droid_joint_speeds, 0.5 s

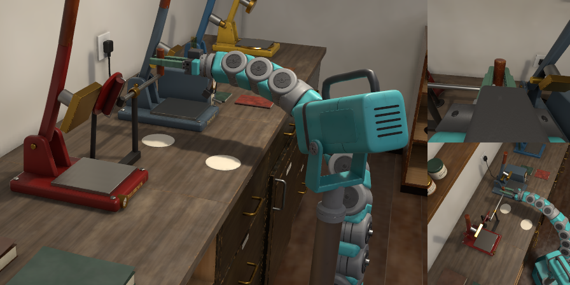R joints -36 1 14 15 18 11 -45, 635 256 1048, 70 71 -1, 71 -70 0, 21. Torso joints 109. Camera -856 856 1485, 81 -43 -39, -46 -89 4

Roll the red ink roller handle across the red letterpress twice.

[0.00, 0.01, 0.01, -0.01, 0.00, 0.01, -0.02, 1.00, 0.000]
